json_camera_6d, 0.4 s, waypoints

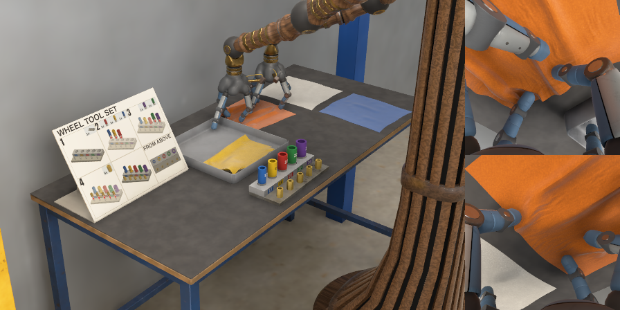R 152 -215 2836, 0 88 48, -81 -28 52, 93, tips 0 -54 178, 144 0 160, 0 59 178, -144 0 160. L 8 -153 2723, 0 88 48, 81 28 -52, 43, tips 0 31 178, 130 0 169, 0 -31 177, -131 0 169. Base. Camera 1166, 0 -88 -47
{"right": {"position": [0.152, -0.215, 2.836], "rotation": [-0.587, 0.387, -0.711, -0.809, -0.279, 0.517], "gripper": 0.093, "thumb": [0.000, -0.054, 0.178], "index": [0.144, 0.000, 0.160], "middle": [0.000, 0.059, 0.178], "ring": [-0.144, 0.000, 0.160]}, "left": {"position": [0.008, -0.153, 2.723], "rotation": [0.591, -0.386, 0.709, 0.807, 0.277, -0.522], "gripper": 0.043, "thumb": [0.000, 0.031, 0.178], "index": [0.130, 0.000, 0.169], "middle": [0.000, -0.031, 0.177], "ring": [-0.131, 0.000, 0.169]}, "base": [0.000, 0.000, 0.000]}

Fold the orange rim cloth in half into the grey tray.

{"right": {"position": [0.152, -0.213, 2.836], "rotation": [-0.579, 0.386, -0.718, -0.816, -0.274, 0.510], "gripper": 0.080, "thumb": [0.000, -0.050, 0.178], "index": [0.131, 0.000, 0.170], "middle": [0.000, 0.051, 0.177], "ring": [-0.131, 0.000, 0.170]}, "left": {"position": [0.008, -0.152, 2.723], "rotation": [0.580, -0.387, 0.717, 0.815, 0.272, -0.512], "gripper": 0.046, "thumb": [0.000, 0.032, 0.179], "index": [0.140, 0.000, 0.162], "middle": [0.000, -0.033, 0.178], "ring": [-0.139, 0.000, 0.163]}, "base": [0.000, 0.000, 0.000]}
